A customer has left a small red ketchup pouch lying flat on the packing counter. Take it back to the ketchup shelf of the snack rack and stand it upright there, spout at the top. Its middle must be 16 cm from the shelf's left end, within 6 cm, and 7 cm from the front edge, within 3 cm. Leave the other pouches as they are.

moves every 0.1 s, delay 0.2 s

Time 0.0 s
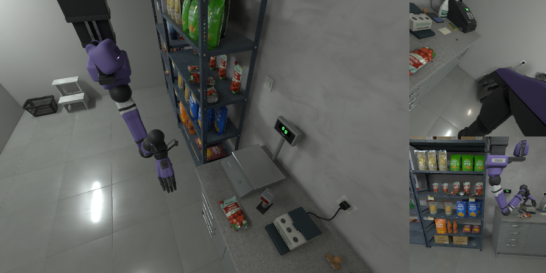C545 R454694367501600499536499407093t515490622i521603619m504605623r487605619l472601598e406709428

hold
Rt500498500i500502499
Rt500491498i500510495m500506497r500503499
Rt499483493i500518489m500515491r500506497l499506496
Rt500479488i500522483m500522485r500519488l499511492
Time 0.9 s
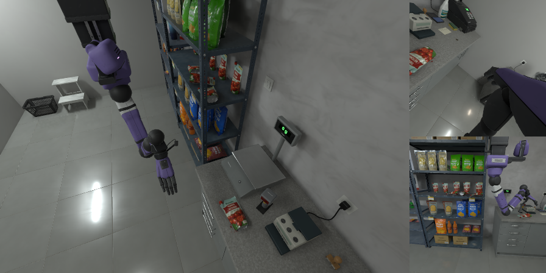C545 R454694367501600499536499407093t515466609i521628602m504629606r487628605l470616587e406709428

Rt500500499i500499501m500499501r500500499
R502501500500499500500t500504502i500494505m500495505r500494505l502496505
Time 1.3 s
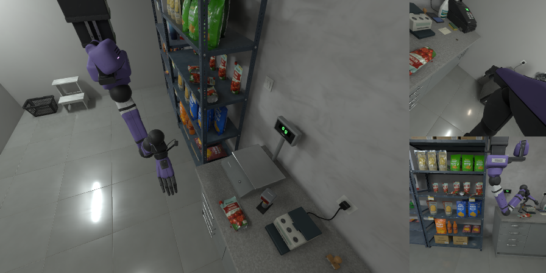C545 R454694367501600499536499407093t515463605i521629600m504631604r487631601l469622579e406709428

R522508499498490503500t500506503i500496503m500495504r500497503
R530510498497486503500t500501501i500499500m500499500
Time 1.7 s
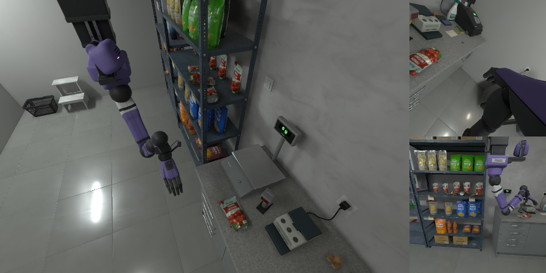C545 R460696366498600497545498411093t515470610i521622606m504624610r487624607l470618585e407709428

R539514500495482503500t500506504i500498501m500498501
R538514500496482503500t500512506i500495503m500496502
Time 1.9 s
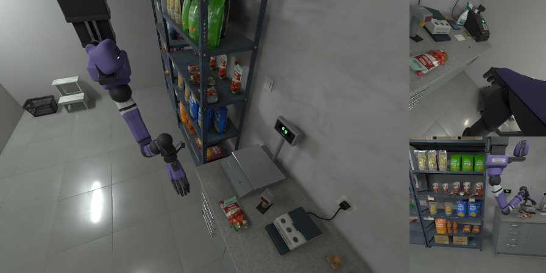C545 R467699366495600493556497417093t515472611i521621607m504624610r487623608l470618585e409708428

R538514501496482503500t500499499i500501500m500501500
R538513501496481503500t501500500i500500501m500501500
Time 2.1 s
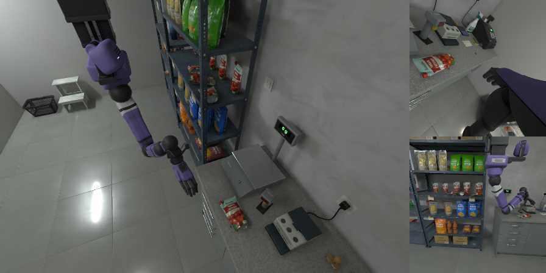C545 R475702365493599489566496425093t515475613i521621607m504623610r487623608l470618585e411707428

R537514502495481503500t500492496i500502499m500501500
R536514502495481503500
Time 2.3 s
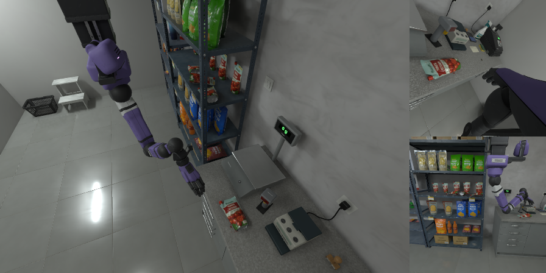C545 R483704365492599486575496434093t515477614i521620608m504622611r487623608l470618585e413706428

R535514502496482503500t500496498
R535514502496482503500
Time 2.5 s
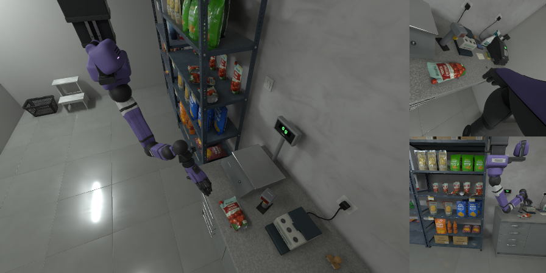C545 R490707366492598481583497445093t515474613i521621608m504623611r487623608l470618585e416705427

R535513503496482502500
R534513504496481502500
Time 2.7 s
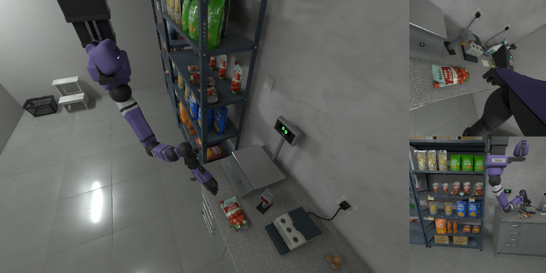C545 R497710366492597478590498456093t515472612i521621607m504623611r487623608l470618585e418704426

R533513504496481502500
R532512504497481502500
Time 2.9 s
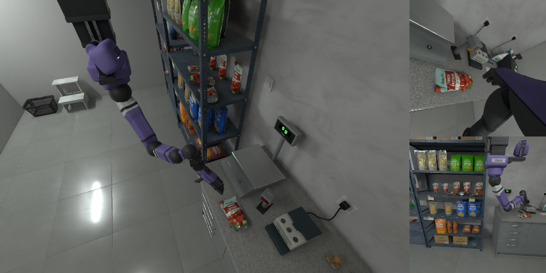C545 R504712366493596474595498467093t515472612i521621607m504622611r487623608l470618585e421702425

R531511505497481502500
R529511505497481502500
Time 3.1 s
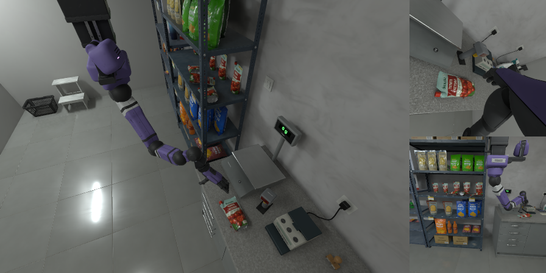C545 R511715367495595470598499481093t515472612i521621607m504622611r487623608l470618585e423700424

R528511507497481502500
R527510506497482501500
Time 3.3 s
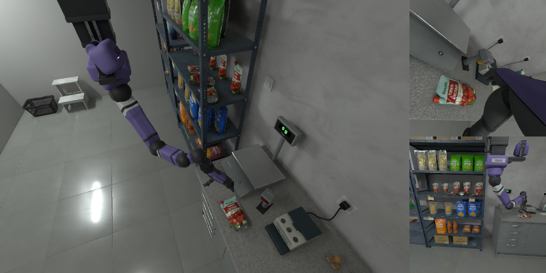C545 R517717368497595468600501494093t515472612i521621607m504622611r487623608l470618585e427697422

R526509507497482501500
R523509508498482501500
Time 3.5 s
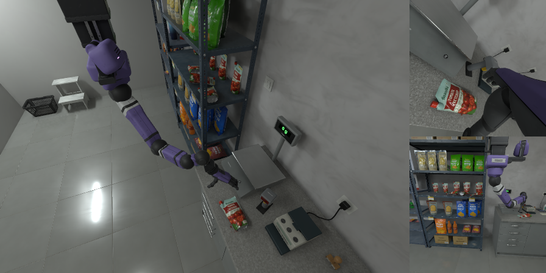C545 R523719369500594466600503507093t515472612i521621607m504622611r487623608l470618585e430694420

R520506507498484501500
R515505505499488500500
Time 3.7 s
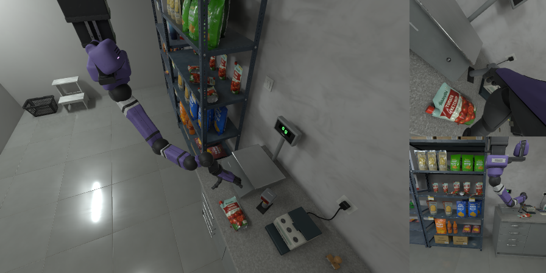C545 R528721371503593464598504519093t515472612i521621607m504622611r487623608l470618585e433690419

R509503505500492500500
R504502502500495500500
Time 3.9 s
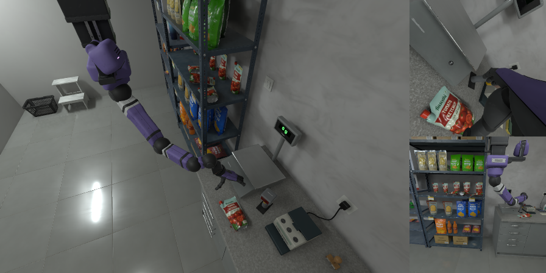C545 R532722372506593463595505530093t515472612i521621607m504622611r487623608l470618585e435687417

hold
R500500500
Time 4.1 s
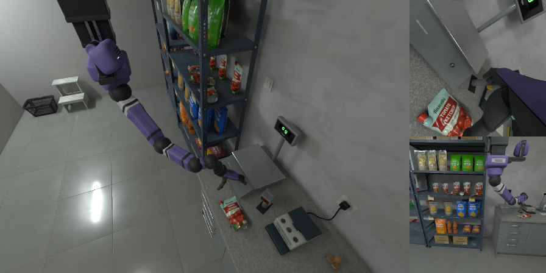C545 R534723373508593463594505534093t515472612i521621607m504622611r487623608l470618585e437685416

hold
hold
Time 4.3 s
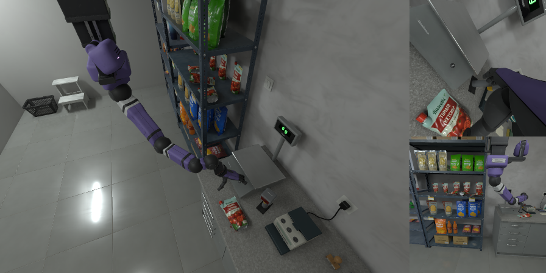C545 R534723373509593463593505535093t515472612i521621607m504622611r487623608l470618585e437684416

B502500500
B511500500
B526500500
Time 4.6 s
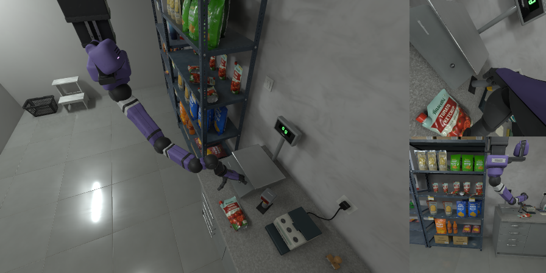C545 R534723373509593463593505535093t515472612i521621607m504622611r487623608l470618585e437684416

B538500500
B540500500
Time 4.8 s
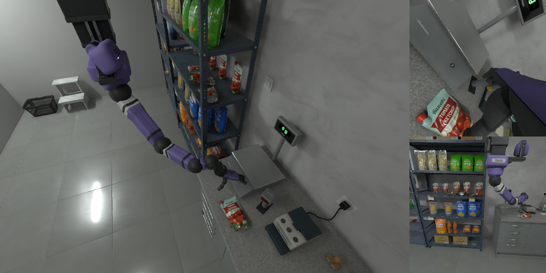C545 R535723372509593463593505535093t515472612i521621607m504622611r487623608l470618585e438684415

B530500500
B514500500
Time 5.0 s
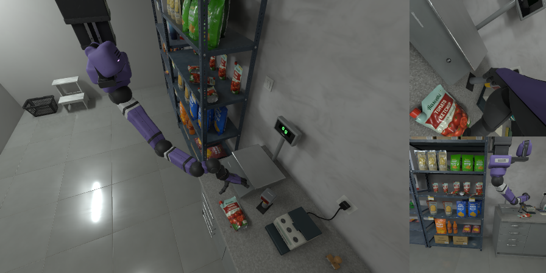C545 R536723367509593463593505535093t515472612i521621607m504622611r487623608l470618585e440684408

hold
hold
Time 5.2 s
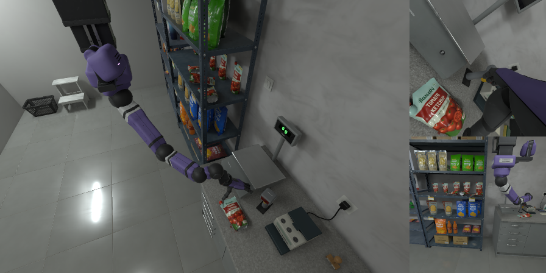C545 R540722358509593463593505535093t515472612i521621607m504622611r487623608l470618585e443684401

hold
hold
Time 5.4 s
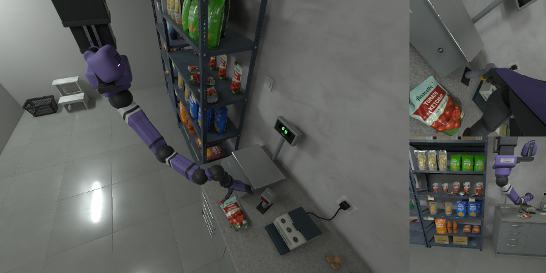C545 R540723357509593463593505535093t515472612i521621607m504622611r487623608l470618585e443684400

hold
hold
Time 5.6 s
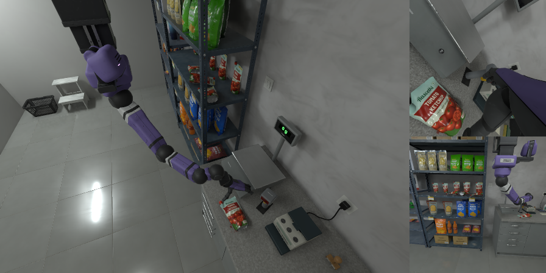C545 R540723358509593463593505535093t515472612i521621607m504622611r487623608l470618585e443684401

R500501500
R500506500e500506500
R500514500e500514500
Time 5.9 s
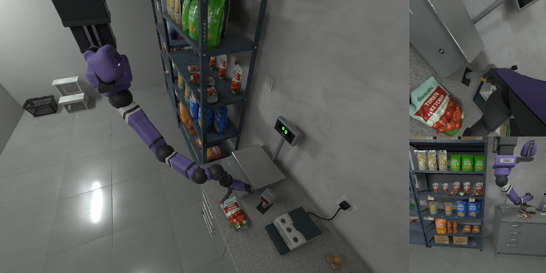C545 R540723358509593463593505535093t515472612i521621607m504622611r487623608l470618585e443684401

R500522500e500521500
R500527500e499524501
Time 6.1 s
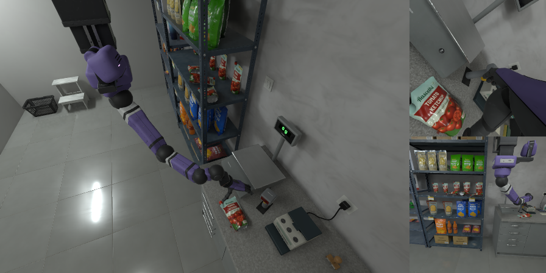C545 R540724358509593463593505535093t515472612i521621607m504622611r487623608l470618585e443685401

R500527500e499524501
R500525501e499523501
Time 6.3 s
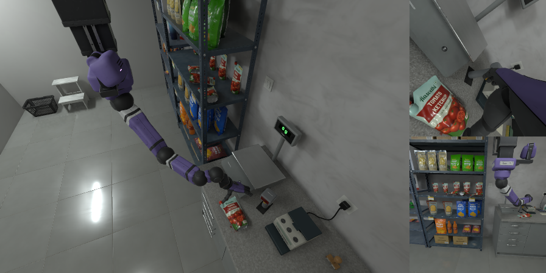C545 R540729358509593463593505535093t515472612i521621607m504622611r487623608l470618585e443689401

R500522500e500522500
R500521500e500522500
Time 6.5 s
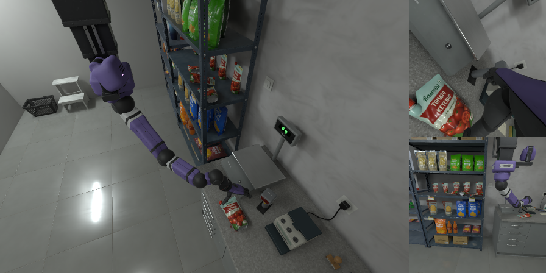C545 R540735358508593463593505535093t515472612i521621607m504622611r487623608l470618585e443694401

R500521500e500522500
R500518500e501521499
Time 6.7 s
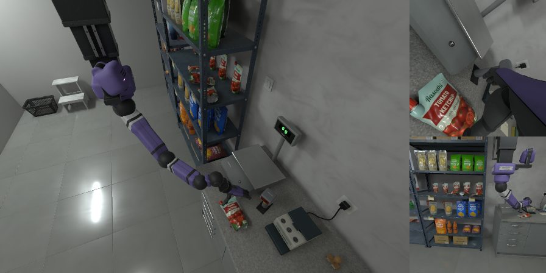C545 R540739358509593463593505535093t515472612i521621607m504622611r487623608l470618585e443698401

R500511500e501516498
hold
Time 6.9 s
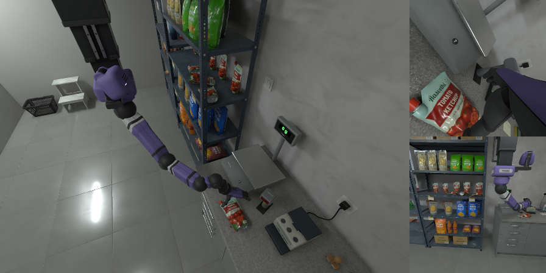C545 R540743358509593463593505535093t515472612i521621607m504622611r487623608l470618585e443703401

hold
hold
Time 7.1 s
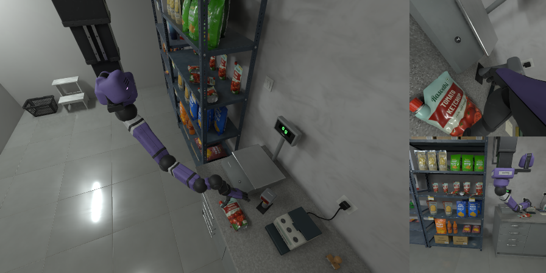C545 R540745358509593463593505535093t515472612i521621607m504622611r487623608l470618585e443706401

hold
hold
